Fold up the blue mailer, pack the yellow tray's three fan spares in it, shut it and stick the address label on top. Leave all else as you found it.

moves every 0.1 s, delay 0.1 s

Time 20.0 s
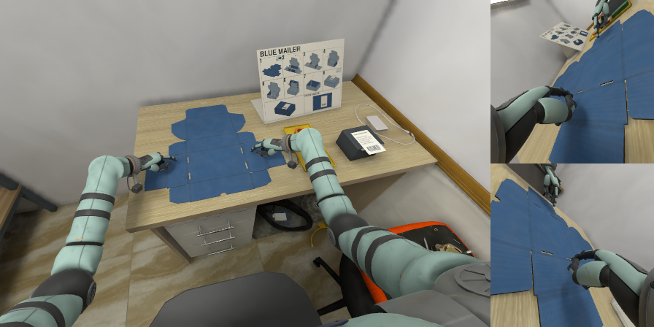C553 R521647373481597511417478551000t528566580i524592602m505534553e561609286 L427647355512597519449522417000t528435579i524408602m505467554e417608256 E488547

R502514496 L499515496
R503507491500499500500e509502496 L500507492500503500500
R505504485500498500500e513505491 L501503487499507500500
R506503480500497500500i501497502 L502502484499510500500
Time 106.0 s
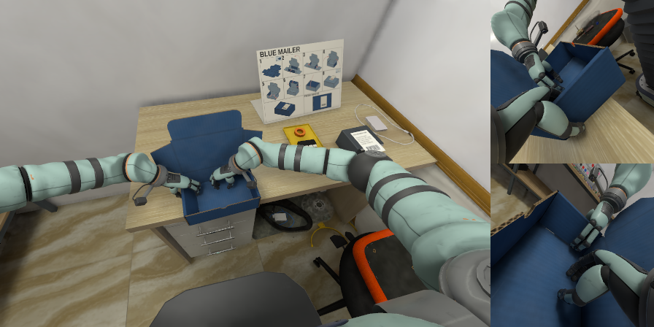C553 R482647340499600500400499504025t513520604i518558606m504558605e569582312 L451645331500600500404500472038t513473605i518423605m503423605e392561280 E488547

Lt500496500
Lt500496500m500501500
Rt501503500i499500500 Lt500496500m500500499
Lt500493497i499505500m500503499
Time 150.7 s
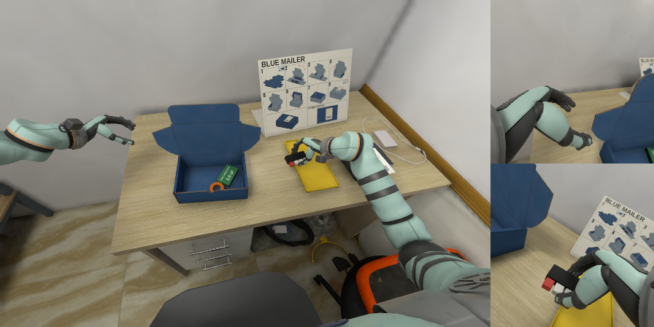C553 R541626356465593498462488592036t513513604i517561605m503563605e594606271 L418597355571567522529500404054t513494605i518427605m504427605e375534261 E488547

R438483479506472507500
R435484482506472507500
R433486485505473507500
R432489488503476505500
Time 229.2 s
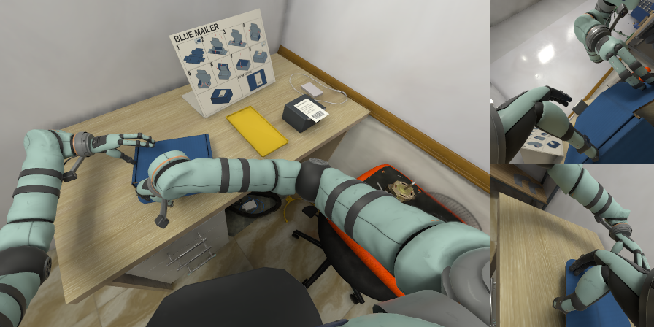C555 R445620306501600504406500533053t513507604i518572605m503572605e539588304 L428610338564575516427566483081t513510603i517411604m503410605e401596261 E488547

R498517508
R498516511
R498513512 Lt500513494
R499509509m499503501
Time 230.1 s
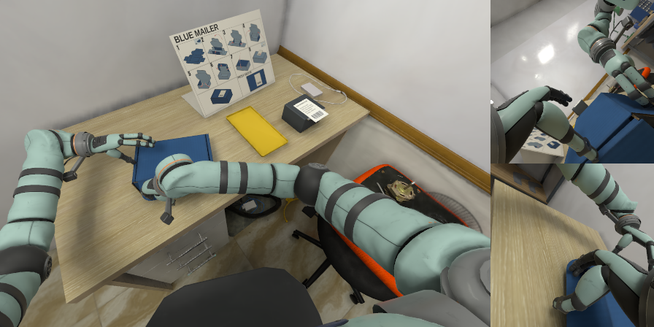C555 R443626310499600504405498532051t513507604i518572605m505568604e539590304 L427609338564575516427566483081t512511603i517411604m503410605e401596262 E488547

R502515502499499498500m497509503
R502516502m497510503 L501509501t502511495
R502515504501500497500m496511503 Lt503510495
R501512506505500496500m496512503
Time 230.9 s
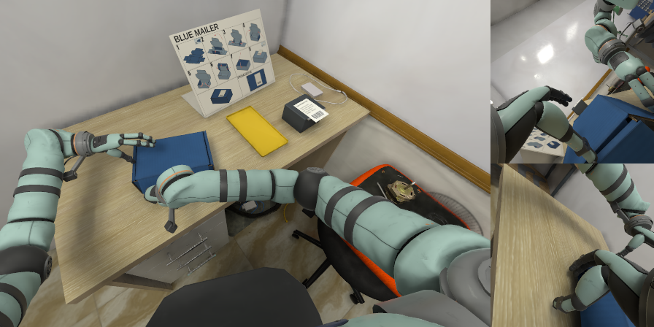C555 R444631309503599512404499529053t513507604i518572605m503572606e539591302 L428610338563576516426565483081t509513602i517411604m503410605e401595261 E488547

Lt508506498
R500502504m498509500 Lt509505498
R501505504501498499500 L502510498t510505498
R502508504502497498500m499509499 L502510497
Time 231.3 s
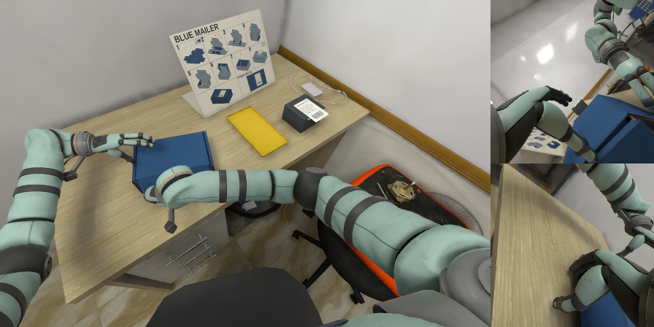C555 R444632309502599513404499528053t513507604i518572605m503572606e539591302 L428610338563576516426565484081t509512602i517411604m503410605e401596261 E488547

R501509504 L503510496t510505498
R500507505501500498500 Lt510504498
R499505506502501498500 L502510498t510504498
R499503507
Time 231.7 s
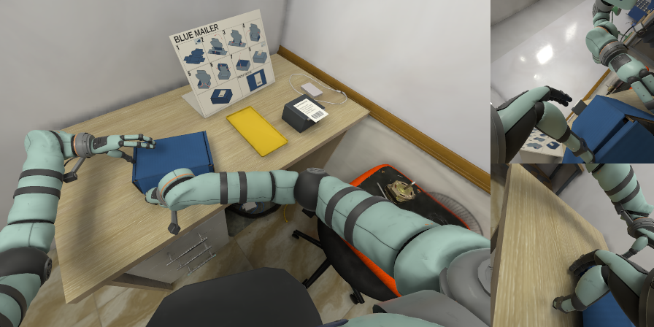C555 R444633310502599517403498526053t513507604i518572605m504573605e539592302 L428610337563576516426565484081t507512601i517411604m503410605e401596261 E488547

Lt505502499
Rm497507501 Lt508502499
Lt509503499
hold
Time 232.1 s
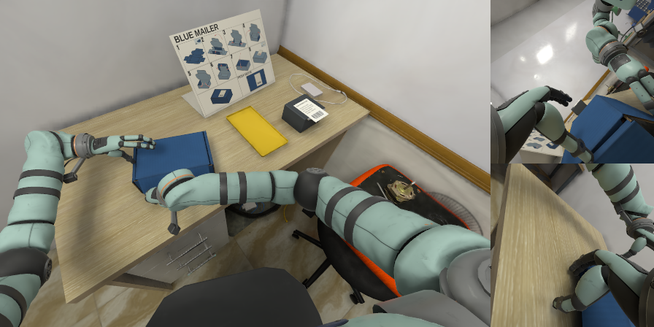C555 R444633310503598517403498526053t513507604i518572605m504572605e539592302 L428610337563576516426565484081t506511600i517411604m503410605e401596261 E488547

R500501506500501498500
R500497507m496508501
R499493508501501498500
R499489508504501497500
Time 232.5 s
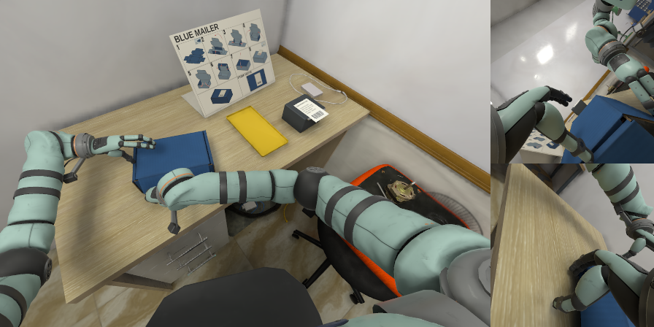C555 R444632310504598518403499525052t513507604i518572605m504571606e539591302 L428610337563576516426565484081t506511601i517411604m503410605e401596260 E488547

R499487506507501497500
R498487505509501498500m496507499
R498487504509501498500
R498487504508501498500m498505499
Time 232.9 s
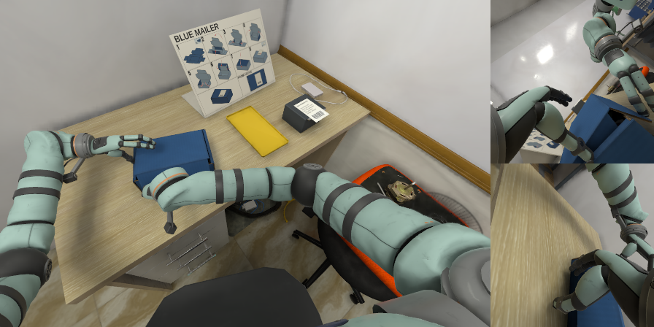C555 R444627312508595530403500525054t513507604i518572605m501574606e537589303 L428610337563576516426565484081t507510601i517411604m503410605e401596260 E488547

R499489504506501498500m499504500
hold
R500497502m499503500
Rm500502500
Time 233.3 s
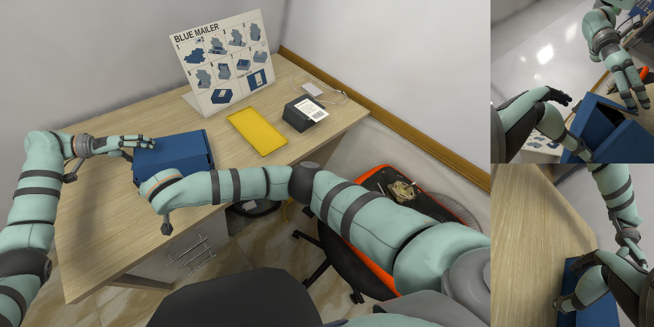C555 R444625313509593535403500526054t513507604i518572605m502574605e535588303 L428610337563576516426565484081t507510601i517411604m503410605e401596260 E488547

hold
R501500502500500500500m500502500 L503508498499499497500
R503502502500498500500m501501500 L503508499499496497500
R505505502500497500500 L503508500499495497500
R503505503 L503508500499494497500
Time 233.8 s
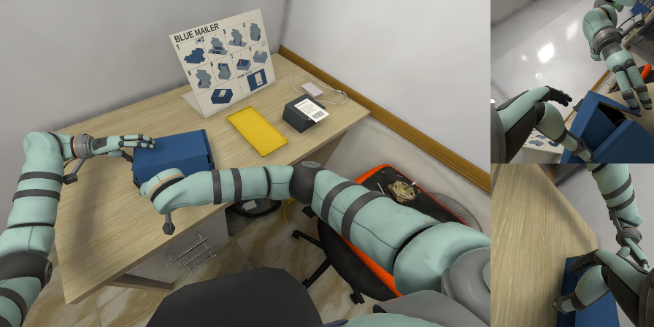C555 R445626313508593535403500523054t513507604i518572605m503575605e537588303 L428610337563576519427565481081t506510601i517411604m503410605e402597258 E488547

R501504504m500500501 L503508500499494497500
R499501505m500499500 L503508500499495496500
R499497505 L503508499499495496500
R499492505501500500500m499499500 L503508499
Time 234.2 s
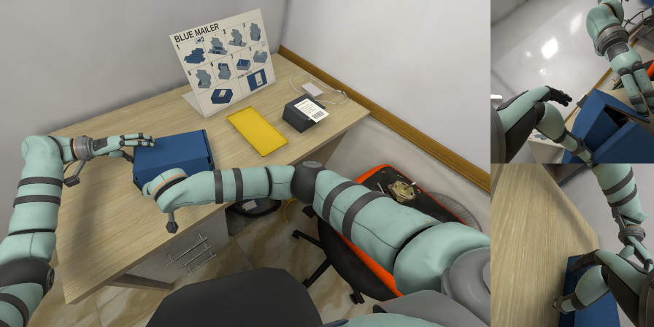C555 R444627314508593535403500523053t513507604i518572605m505573605e537588303 L428610338561575524429566475081t506510601i517411604m503410605e402600255 E488547

R500489505502500500500
R500488505m498500501
R499488506
R499488506500501500500
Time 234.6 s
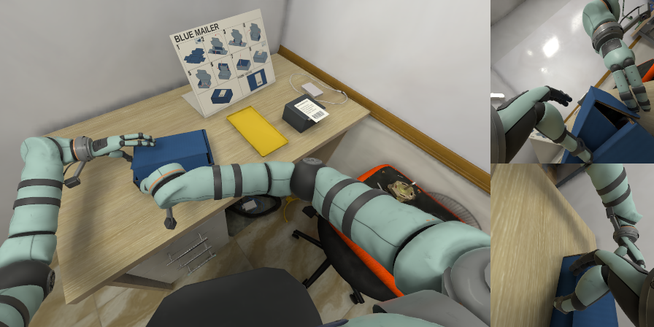C555 R444623316508593536402500522053t513507604i518572605m504572606e536586305 L428610338561576524429565475081t506510601i517411604m503410605e402600255 E488547

R500490505m498501500
hold
hold
R501502501506501499500
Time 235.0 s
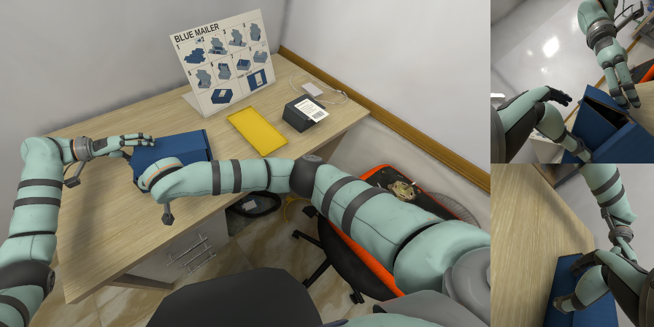C555 R444621317508593536403500522053t513507604i518572605m504572606e536585305 L428610338561576524429565475081t506510601i517411604m503410605e403600255 E488547

R501506500512501497500
R501507499513501497500m498502500
R500508500513501497500
R500508501513500497500e493501497
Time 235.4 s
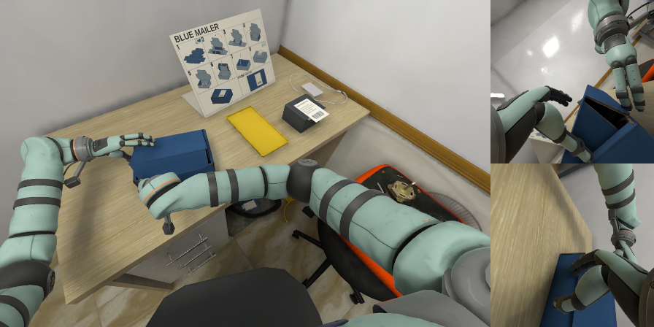C555 R444623317512584553403499523052t513507604i518572605m502571605e533587303 L428610338561576524429565475081t505510601i517411604m503410605e402600255 E488547

R500506502512500496500
R500500503508501497500m500504500
R500494503
R500491503m500504500
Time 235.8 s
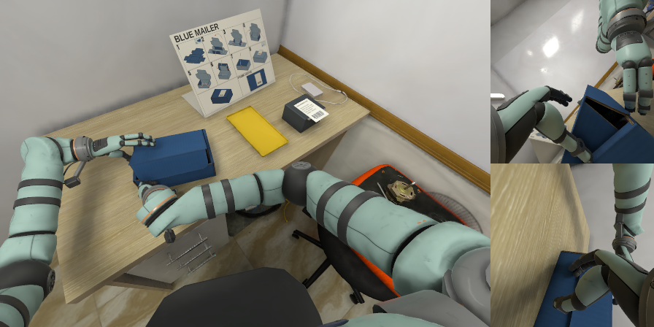C555 R444623317515576563403500523052t513507604i518572605m503570605e532587302 L428610338561576524429566475081t505510601i517411604m503410605e402600256 E488547

R500489503m500505500
R500488503 Lt510504499
R500489503
R500493502
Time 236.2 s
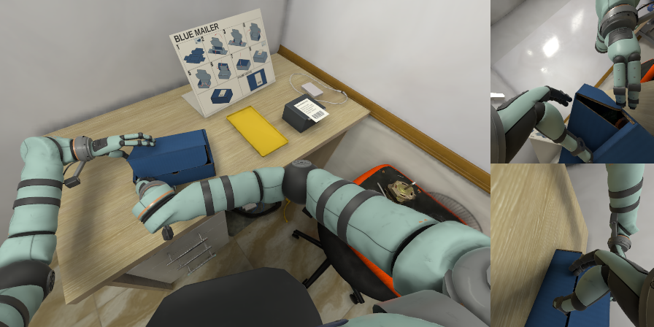C555 R444619317515576563403500523053t513507604i518572605m504572605e531586303 L428610338561576524429565474081t506510601i517411604m503410605e402600255 E488547

R500496501m499504501
hold
hold
R499497503499500501500
R499496505497500501500
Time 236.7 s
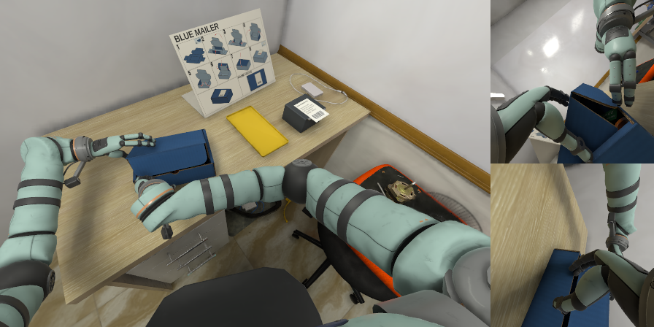C555 R444619318515576563403500523053t513507604i518572605m503573606e531586303 L428610338561576524429566475081t506510601i517411604m503410605e402600255 E488547

R499496506494500501500m500503500
R498496507492500502500
R498495507490500502500
R499496507490501503500
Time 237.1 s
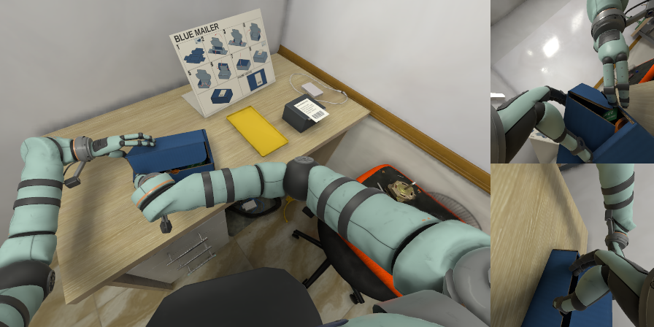C555 R443618320513582555403500523053t513507604i518572605m504572606e532584305 L428610338561576524429566475081t506510601i517411604m503410605e402600255 E488547

R500497505493501502500
R500498503
Rm499502500
hold
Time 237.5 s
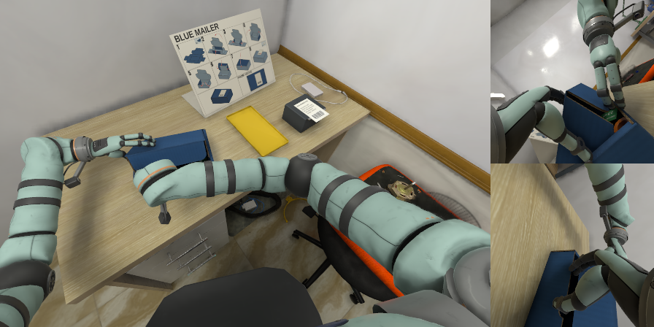C555 R442617320512587549403500523052t513507604i518571605m504572606e533584305 L428610338561575524429566475081t505510601i517411604m503410605e402600255 E488547

Ri499502500
R501498502496500501500 L504507499499502499500
R501497502493500502500 L506506499498503502500
R501497502i499503500 L508507500496502506500
L508508500495500509500
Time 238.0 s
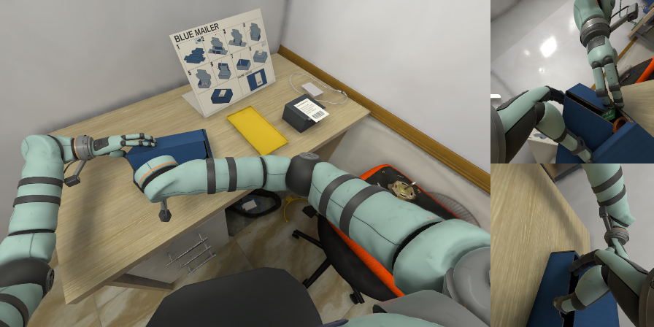C555 R443617320510589543403500522052t513507604i518571605m504573605e534583305 L429611338558579521425562476081t506511600i517410604m503410605e402599256 E488547

L508508500495500510500
Rm498501499 L508508500495500510500i501503501
L508509500495499510500i502505502
Ri499504500 L508509500496499511500i503507503
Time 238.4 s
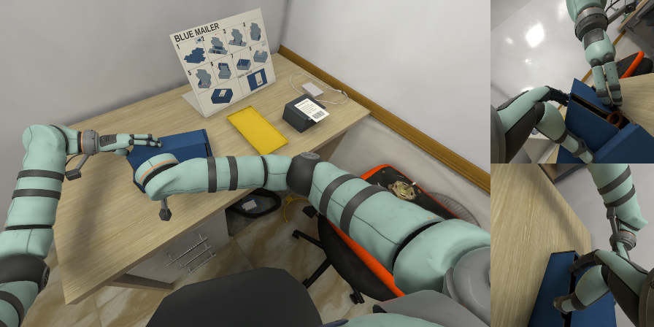C555 R443618320511590543403501522052t513507604i517571605m504571605e534583305 L431612338545588516417548472081t510514600i516405601m503409605e401597257 E488547

R501494500499501501500m498504500 L508508499495500512500i503510504
R501493498498500502500i500503500m498505500 L507508499495501513500t500498502i503513505m501505501
R501492496498500502500e501496503 L506510499495501515500t496497504i504516506m501507502
R501491493498500502500m498506500 L505512499494501517500t498497502i504518506m502508502
